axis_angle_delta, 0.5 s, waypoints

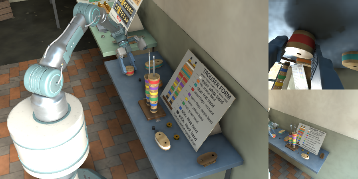R 566 296 25, 11 -66 -74, 99 17 0, 55. Base. Camera -8 -1138 1041, 29 74 -60, 92 -39 -4

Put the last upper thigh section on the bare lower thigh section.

position: -0.2 -1.5 6.6; rotation: 0.78 -0.62 0.05 0.1; gripper: 4.6
